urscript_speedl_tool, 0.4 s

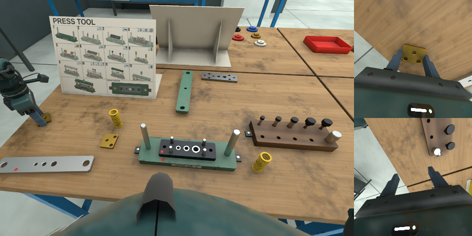R 477 285 205, 1 100 0, 24 0 97, 76. L -513 463 417, 0 100 0, 61 0 -80, 54. Base. Head -5 48. Camera 1327, 0 74 67, 100 0 0

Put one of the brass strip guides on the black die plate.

speedl(in_tool([0.000, 0.000, 0.000, 0.00, 0.00, 0.00]), a=5) # right
rq_move(78) # right
speedl(in_tool([0.001, 0.000, -0.029, 0.00, 0.00, 0.00]), a=5) # left
rq_move(154) # left
set_base([0.000, 0.000, 0.000])
set_head([0.00, 0.00])
